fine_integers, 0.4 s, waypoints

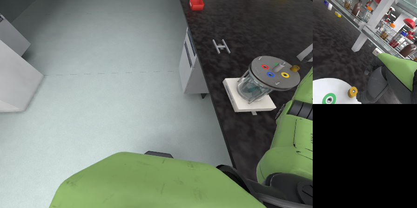R 593 -567 1087, 7 -12 -99, 50 -85 14, 33, tips 14 13 124, 15 79 125, 7 44 74, -10 40 66. Base. Camera 115 8 1407, 48 6 -87, 13 -99 0
59280,-56682,108691,28997,7935,585,3303,1419,1335,12384,1537,7922,12525,661,4353,7411,-988,3996,6605,0,0,0

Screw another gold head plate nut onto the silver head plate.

59269,-56653,108704,28991,7925,591,3322,1448,1303,12383,1539,7864,12518,662,4354,7422,-995,3993,6554,1007,-10,-235
